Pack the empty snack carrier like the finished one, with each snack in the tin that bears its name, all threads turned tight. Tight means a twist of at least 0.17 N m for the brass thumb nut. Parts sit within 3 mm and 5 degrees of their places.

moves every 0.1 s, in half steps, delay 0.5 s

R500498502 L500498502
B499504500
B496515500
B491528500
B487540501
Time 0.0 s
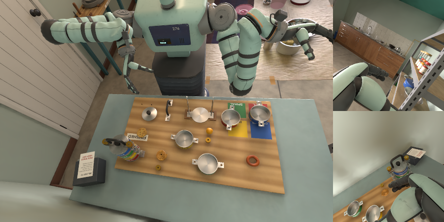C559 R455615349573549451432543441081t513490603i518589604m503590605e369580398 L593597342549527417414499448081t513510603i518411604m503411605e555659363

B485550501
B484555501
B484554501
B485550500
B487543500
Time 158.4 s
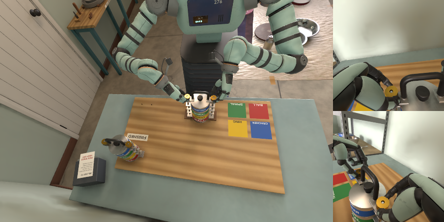C559 R493648348554583516527501404010t511524604i514555605m505537559e414634414 L522649344444582493487500599010t513475604i514442605m505464561e608647377

R506496502498530502500t500499500i499500500m500500501e554532487 L502492496500530504500t500499500i501499500m500500501
R502500502502482502500t499498500i499501500e492506514 L502494504500482500500t500500499i501498500
R498502500504430502500t500498500i500501500e431472537 L504496510500430498500t500501500i501498500m500500502
R496500496502398502500t500498500i500501500 L502498514500400498500t500501500i500498500e516522524
R496496494500386500500t500497500i500502500 L500498512500390500500t500501500e476542510
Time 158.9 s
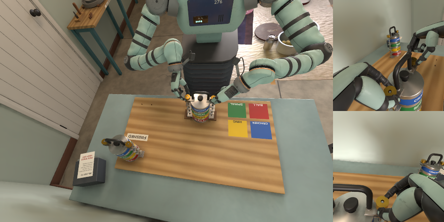C559 R493648349545582464438500422008t512525604i514555605m505537556e425645411 L522649344461582541573500569006t514473604i513446604m505464558e620634373

R496494490500388498500t500497500 L500496508500388502500i500499500e436550495
R498492488500396496500 L500496506500394502500e400556492
R502492490498408496500t500498500m500500501e519480458 L498496506498408500500
R502492496498444496500t501498500m500500503 L498496508496444498500i500501500
R502494502500480498500i500501500m500500504 L500496506498480498500i500502500
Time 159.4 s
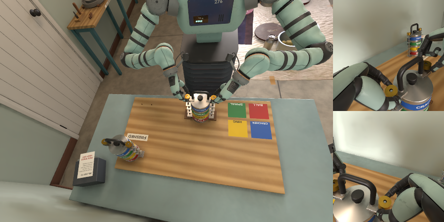C559 R494649349554583491482501402013t512522604i513558605m505537557e420643416 L522649344447583519532499595011t514476604i514441605m505464560e623635375

Rm500500504
Rt501499501m500500502
Rm500500502 Lt500501500
hold
hold
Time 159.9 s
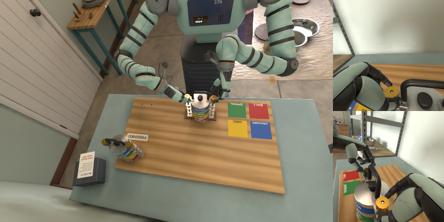C559 R493648348548582531555500416017t512519604i513560605m505537558e417635410 L522648344447581476458500591012t514477604i514441605m505464560e600649376

R500498500 L498498502
hold
hold
hold
R504498504 L502496502
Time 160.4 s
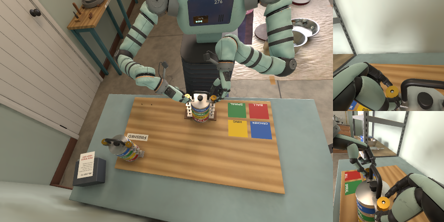C559 R493648348547582532555500417019t513518605i513561605m505537562e418635410 L522648344448582476457500590012t514478604i514442605m505464560e599650377

Rt500504500i500497500 L504498502t499499500i499501500m500500503e498508506
R502496502500502500500t500506500i500495500 Lt499498500i499503500e496514512
Rt500506500 L502496502500502500500e494512510
R500498502500502500500i500495500 Li500503500e496510508
R502498502500504500500t500507498i500494498 L502498502500504500500t500496499i501504499
R502496504498518500500t501514495i502487496m500500497 L502496500498518500500t501486496i502514496m500500498
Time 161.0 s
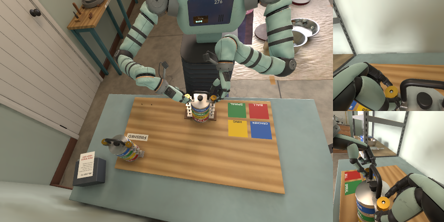C559 R493649348547582532555500417019t513518605i513561605m505537562e418635410 L522649344448582476457500590012t514478604i514442605m505464560e599650377

R500498506500538500500t501518493i502484494 L502498500500538500500t502477491i503523491m500500497
R498500508500568502500t503520493i503483494e483510534 L504500498502568500500t502476491i503523491e594450490
R500500510500592502500t503523491i503479491m500500497e493522530 L504498494502594500500t502476491i504524491m500500497
R504500512500604500500t503524491i503478491e518534510 L502498494500606500500m500500497
R506500512500608500500m500500497e550546481 L500498492500610502500i504524490
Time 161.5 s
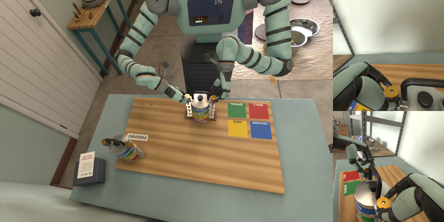C559 R493648348549582530552500414010t513523605i513555605m505537562e418635410 L522649344447582478461500592010t513476604i513443605m505464563e598653379

R504498510498602500500m500500497e577552458 L496496490500602504500t503478491m500500497
R504498506498586500500t503517494i503483494m500500498e603566460 L494494490498584504500t503483494i496520492m500500498
R504496504498550500500t501506498i501494498m500500501 L498494496498548504500t500494498i501507498m500500501
R504496502500508502500t500499500i500501500e524516500 L500496500500508502500t499499500i506500501
R500500500502456502500t500499500i500501500e458484525 L502498506500456498500t499500499i506499500e518508516
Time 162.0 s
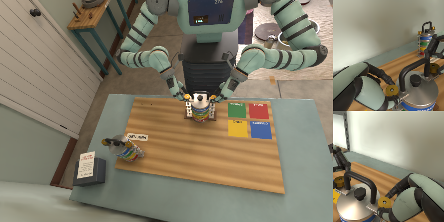C559 R494649349555583488477501403008t512525604i512555604m505537558e416639417 L522649344449583522538499593006t512473603i521445605m505464558e620639376

R496502498502410502500t500498500i500501500 L504500512500412496500t499500499i504498500
R494498496500390500500t500498500i500501500 L500500516500392498500t499500499i502497500e498534520
R494496492500386498500t500497500i500502500e444448513 L498498512500388502500t500504500i500496500m500500501e454552507
R496494490500392498500i500502500e480462484 L498496508498390502500i499497500e418556494
R500492490500400496500t500498500m500500501e509470458 L500496506498396500500t500504501i497498500m500500502e384562494
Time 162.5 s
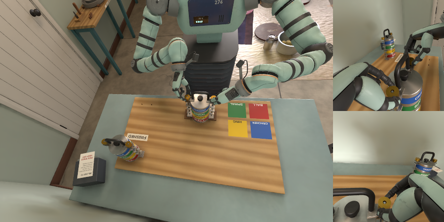C559 R494649348545582465438500422010t512524604i512557605m506537557e433651410 L522649343461582542573500569010t513477604i519444606m505464558e620633372

R502490492498424496500t501504501i500496501m500500505 L498492506498424500500t501497501i492502500m500500504
R502492498498464498500t501504501i500496501 L498494506498466498500i493507500e436538513
Rt501501500i500495500 Li495503499e476520512
R504496506500502500500t501504499i501497499 L502498504498502498500t501500500i498503499e492512510
R504498504500512500500 L502498502498512500500t501491497i501509497m500500499
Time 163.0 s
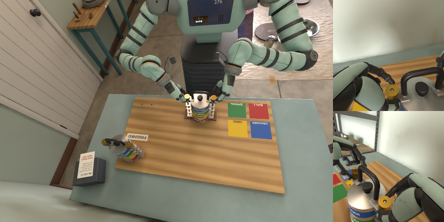C559 R493649348553583519532501405015t512521604i512560605m506537557e416638415 L522649344443582490481499598015t512479604i521439606m505464559e614643375

R502498504500528500500t501505499i501493499 L502498500500526500500t502481494i503519494m500500497
R500498506500552500500t502512497i502486497m500500498 L504498498502552498500t502475490i504525490
R500500510500580502500t503522493i503478492m500500497e487516534 L504498496502582498500m500500497
R504500514500598502500t504525491i504476490e506530522 L504498494500602500500i502524490m500500497
R508500514500608500500t503521493i503479492m500500497e534542495 L506496492500610502500
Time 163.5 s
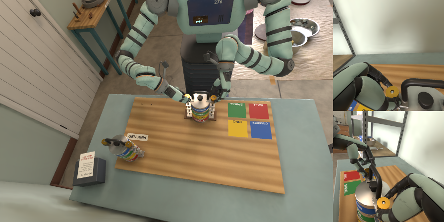C559 R493648348548582530553500415012t512522604i513557605m506537562e418636410 L522649344447582477460500592011t513477605i513443605m505464562e599652378

R508498510498608498500t503517495i503482494e565550469 L504494490500606504500m500500497
R508498506498598500500t503513496i503485495m500500497e597560458 L502494488500594504500t503479491e490470476
R508496504498570500500t501507498i501492498m500500499e599560472 L502492490500568504500t501489497i499512496m500500499
R508496504498530502500t500501500i500499500m500500501 L502492496500532504500t500499500i501500500m500500502
R502500502502480502500t500499500i500501500e488502512 L502496502498480500500t500501500i501499500m500500502
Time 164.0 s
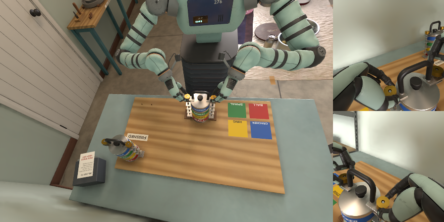C559 R493649349556583494488501401008t512525604i513554605m506537559e415639417 L521649344447583517528499596005t514473603i517447605m505464558e619639376

R498502498502426502500t500498500m500500502e425466533 L504498510500426498500i501499500e528508521
R498500496502394502500t500498500i500500499 L504498514500398498500t499501499i500499499e514524524
R496496494500384500500t500497500i500501500 L502498512500388500500t499502500i500499500e474542511
R496494490500388498500t501496500i500504499m500500501 L500496508500388502500i500499500e432550495
R500492488500398496500t501496500i500504499m500500502e497468468 L500496506498394502500t500502500e398556490
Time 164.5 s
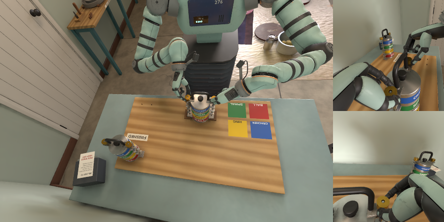C559 R494648349543582462435500424010t512524604i512557606m506537557e434652411 L522649343462582544576500565008t514475604i517445605m505464557e619632371

R502490492498412496500 L500496506498408500500
R502492498498448496500i500501500m500500502 L498494506498448498500t500503500i499499500m500500501
L498496504498484498500t500503500i498500500m500500502
R502496504500498500500m500500501 Lt500503501i497499500m500500503
L502498504t500503501i497499500m500500503
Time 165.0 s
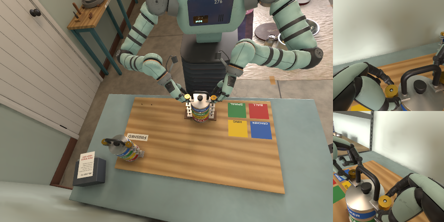C559 R494649348553583516526502403016t512520604i513560605m506537559e416639416 L522649344443582495489499599012t513477604i517442605m505464558e617640375

Li498498500
R502498500 Li498498500m500500502
Rt500502500i500498500 Lt500496500i499503500e494510508
R502498502t500504500i500496500 L502498502t500494500i499504500e492516512
R502498504500502500500 Lt500494500i500505500e496512510
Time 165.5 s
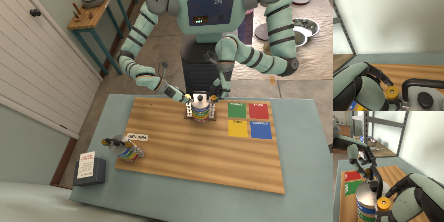C559 R493648348548582532555500417019t512518604i513562605m506537562e419636410 L522649344448582475458500591016t513481604i515441605m505464560e600649376

Rt500503500i500496500 L502496502500502500500t500498500i500502500e496510508
R500496502500506500500t500503500i500496500 L502496502500506500500t500492498i501508498m500500499e504504504
R500498504500520500500 L502498502498520500500t501483494i502518494m500500498e534484493
R500498506500540502500t500503500i500497500 L502498500500540500500t502476490i504524490m500500497
R500498508500570502500t501513496i502488496m500500498e485512534 L502498496502570500500t502478492i504523491m500500497
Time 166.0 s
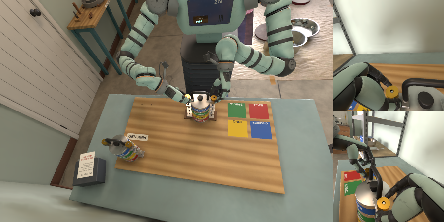C559 R494649348548582531555500416015t512520604i513559605m506537562e419637410 L522649344448582476458500591013t513478605i513442605m505464562e599651377

R502500512500592502500t503522492i504479492m500500497e497526532 L502498494502596500500t502478492i503524491m500500497
R504500512498604500500t504525490i504477490e522538510 L502496494500608500500t503478491i500525489m500500497
R504498510498610500500i503476490m500500497e554548479 L500496492498610502500t503478491i500526489
R504496508498602500500e583552460 L498496490500600504500m500500497e502468480
R506494506498584500500t504516495i500481493e605564466 L496494490500580504500t503485495i500518494m500500499
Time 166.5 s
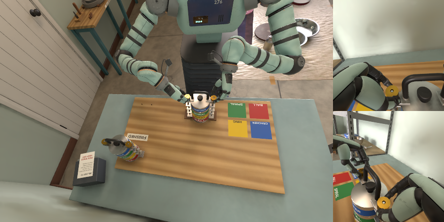C559 R493649348553582519533501406011t512523604i513556605m506537562e417637413 L522649344444582489481499598007t513474604i516444605m505464560e606648377

R506494504498546500500t501505499i498494498m500500501 L496494496498546504500t500495499i499505499m500500501
R502494504498502502500t500499500i499500500e516514502 L500494502500502502500t499499499i500498500
R498498502500448502500t500499500i500501500e446480525 L502498510500446498500t499500499i501498500
R496500498502404502500t500498500i501501500 L502500514500406496500t499500499i501497500e525518526
R496496494500384500500t500497500i500502500 L500498514500390500500t500501500i501497500e490538518
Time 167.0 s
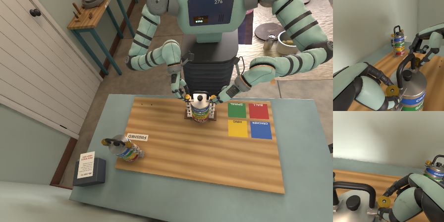C559 R494649349547582467442501418008t511526603i517555605m506537557e426648413 L522649343459582540569499572007t513474604i516445605m505464556e622633373

R496494490500384498500e448448505 L500498510500386502500t500502500i501497500e448550501
R496494488500394498500e486462478 L500496508498392502500i501498500e412556490
R500494490500402496500t502499501i499500500m499500504e511470456 L500496508498398500500t501501501i499499500m500500505e378566496
R502492494498432496500t502503501i497496500 L498494506498432498500t501498501i497503500e396556508
L496496504498474498500t501500501
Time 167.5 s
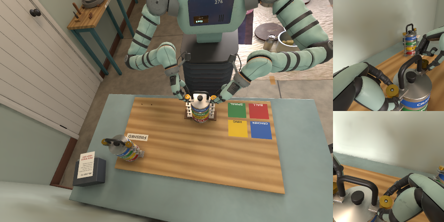C559 R494649349554583487476501403012t511524604i516559606m506537559e424648416 L522649344449583523539499592011t512476603i516441606m505464557e623633375

Rt500499500i498495500m500500501 L500498504t500502500i497505500e482516510
R502496504500502500500t501505499i500496499 L504498504498502498500t500499500i499504500e492514510
R502496504500514500500t501513496i502488496m500500498 L502496502498514498500t501491498i501508498
R500498504500532500500t502517495i503484494m500500497 L502498500500532500500t502481495i503517495m500500498
R500498508502558502500 L502500498502558500500t502477492i503522492m500500497
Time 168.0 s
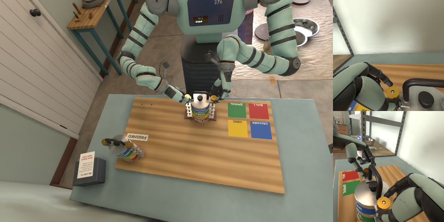C559 R493649348548582531554500416013t512522605i514558606m505537562e419638410 L522649344447582477459499591013t513478604i514440606m505464561e602648376

R500498512500584502500t502519493i502482493m500500497e489518534 L504498496502586500500t502477491i503522491
R502500512500600500500t503523491i503478491e512536522 L504498494500604500500t501479492i503521492m500500497
R504498512500610500500i503477490m500500497e542544493 L502496492500612500500t500481493i503519493m500500497e558446497
R504498510498606500500i502476490e571550469 L502494490500606502500e518458486
R506496506496594500500t504518493m500500498e599556460 L500494490500592504500t500485494i500518493m500500498e485472474
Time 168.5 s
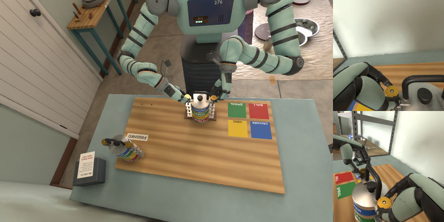C559 R493649348552582522538500408009t513524604i514555605m505537560e418638413 L522649344444582486475500597008t514475604i514444605m505464561e605648376

R506494504498562500500t503508498i496489496m501500500 L500492492500560504500t500493498i500508498m500500499
R502494502498524502500t501500500i501500500m500500501 Lt500499500i501500500m500500501
R498498500500470502500t500499500i501501500e468488515 L502496504500470500500t501500500i502499500
R496500498502416502500t500499500i501502500 L504498510500418498500t500501500i501499500e531510525
R496498498500390502500t500498500i501501500m500500501e403440538 L502498514500392498500i501498500e508530522
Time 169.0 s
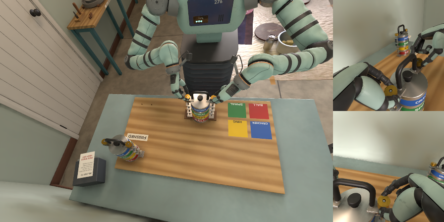C559 R494649349549582471447501415006t510527603i520555605m505537556e424647414 L522649344458583537565499576006t514473604i515445605m505464557e623633374

R494494494500384500500 L500498512498386500500t500503500i501498500e466544507
R496494488500388498500t500498500 L500498508498390502500i501498500e426552491
R498492486500398494500i500499500e501468464 L500496506498396502500t500502500e392560490
R502492492498418494500t500497500i498500500m500500501 L498494506498416500500t499503500i499500500m500500501
R504492498498456496500t501497500 L496492506498456498500t499503500i498500500m500500503
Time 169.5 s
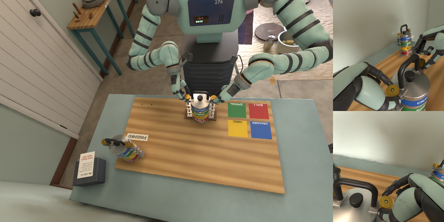C559 R494649349553583483467501406011t511524603i519558606m505537557e425648415 L523649344451583527546499589011t514476604i516441606m505464557e624632374

R502494502m500500501 L498496506498488498500t499503500i497500500m500500503
Ri499501500m500500501 L502498504m500500503
Rt501499501i497502500m500500502 Lt499502500m500500502
Rt501498501m500500503 Lm500500502
Ri497502500
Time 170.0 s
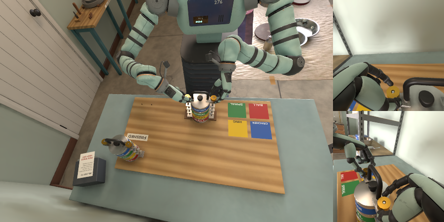C559 R494649348548582531553500415014t511521603i519558606m505537558e419637411 L522649344447581477460499591015t514479604i516439606m505464558e604646375

Ri497501500
Rt500505500i497496499m500500501 Lt500496500i499505499e494510508
Ri498495500 Li499506499e492516512
R502498502500502500500t500505500i500494500 L502498502500502500500e494512510
Ri500497500 Lt500496500i500503500e496510508
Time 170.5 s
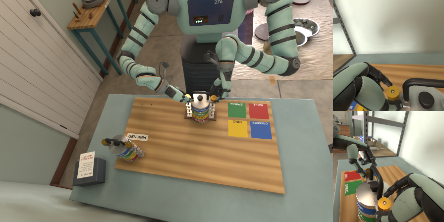C559 R494649348548582532555500416018t512518604i515560606m505537561e419637410 L522649344448582475458500591018t513482604i513439606m505464562e601648375

R500498502500508500500t501512497i502488496m500500498 L502498502500508500500t500501500i501500500
R500496504500524500500t502522493i503480492m500500497 L502496502500524500500t500493498i501508498m500500499
R500498506500546502500t503524491i504478491 L502498498500546500500t502484495i503517494m500500498
R500500510500574502500t503525490i504478491m500500497e485516536 L502500496502574500500t502476491i504525490m500500497
R502498514498596502500t503526490i503477490e503530528 L502498496502598500500m500500497
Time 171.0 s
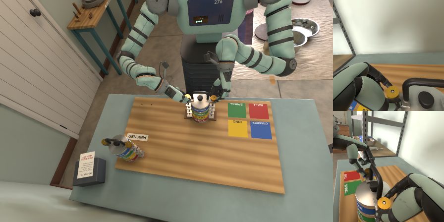C559 R494649348548582531554500416013t513522605i513557606m505537562e419637410 L522649344448582476459500591012t513478604i512443605m505464562e600650377

R504498512498606500500t504524491i500476490m500500497e530540503 L502498494500610500500m500500497e570446503
R506496510498608498500t506522492i498475489e562548475 L500496492500608502500m500500497
R504496508498600500500e589556460 L498496490500598504500
R504496506498576500500t505514496i501483494m500500499e603562472 L498494492500574504500t501486496i503515496m500500499
R502496504498538502500t500504499i503496499m500500501 L498494498500538504500t500497499i501502499m500500501
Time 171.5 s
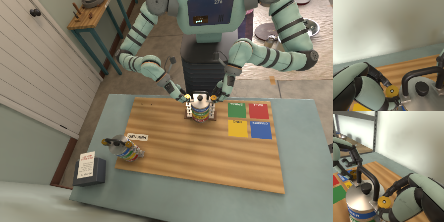C559 R493649349556583508512501401008t511526603i519555605m505537559e416639416 L522649344444583502503499600008t513475603i513446604m506464560e614642375

R500498502500492502500t498501499i504501500e504508508 L500496504500492500500t499500500i500499500
R498500500502438502500t498500499i502502500e433472527 L504498510500438498500t499501500i499498500e526508519
R496500498502398502500t499499499i502502500 L504498514500400498500t500501500i499498500m500500501e519522526
R496496494500384500500t499498500i501502500e416440524 L500498514500388500500t500502500i499498500e482540512
R496492492500386498500t500497500i502502500 L498496510500388502500e440550495
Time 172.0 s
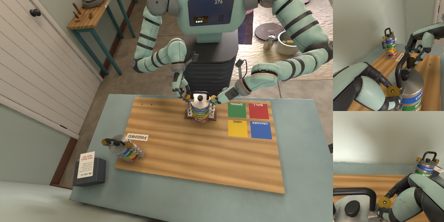C559 R494649349543582462433500425009t511525604i514555605m505537556e433652412 L522649343463582544577500564009t514476604i513446605m506464557e621631372

R498492490500396496500t500498500e489462472 L500496508500392502500e404556488
R500492490500406496500t503500501i497501500m500500505e515472456 L500496508498404500500t500499501i501500500m500500504e380564496
R502494496498440496500t503502501i494498500 L498496506496440498500t500498500i501502500e408552508
R502494500498480498500 L498494504t501490498i502510498m500500502e456528511
Rt501499501i497496500 L500496504500498498500t499500500i500504500m500499501e484514508
